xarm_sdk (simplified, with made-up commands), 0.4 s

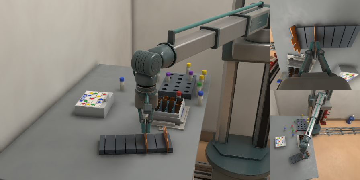R 950 -426 71, 0 0 -100, 30 -96 0, 2. Base. Camera 1866 -237 635, -88 -22 -41, -24 97 0
arm.set_servo_cartesian([949.8, -426.2, 71.5, -179.9, 0.1, 17.2])
arm.set_gripper_position(14)
base.move(0.0, 0.0, 0.0)

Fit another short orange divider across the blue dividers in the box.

arm.set_servo_cartesian([949.8, -426.2, 90.5, -179.9, 0.1, 17.2])
arm.set_gripper_position(0)
